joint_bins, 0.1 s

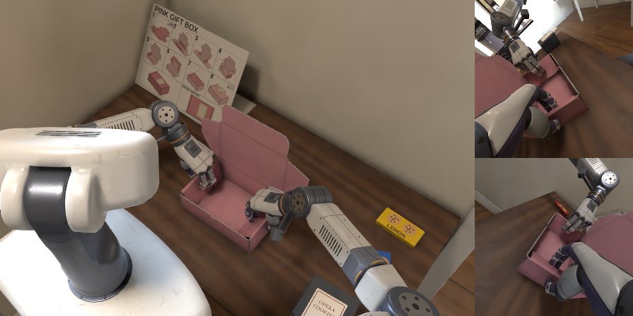R joints 62 20 -90 85 89 -45 -40, 469 71 814, 0 5 -100, -8 99 5, 32, tips 15 26 123, 23 73 125, 6 73 125, -10 40 63, -21 39 57. L joints 19 54 -31 94 94 -71 -73, 450 283 811, 0 -6 -100, -9 99 -6, 12, tips 13 -34 123, 22 -61 125, 5 -61 124, -11 -44 56, -22 -42 51. Torso joints 724. Base. Camera -14 -301 1866, 45 42 -79, 67 -74 -1

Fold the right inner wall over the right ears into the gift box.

128 129 128 128 128 128 128 42 128 128 128 128 128 128 128 128 128 128 128 128 128 128 128 128 128 128 128 128 128 128 0 128 128 128 128 128 128 128 128 128 128 128 128 128 128 128 128 128 128 128
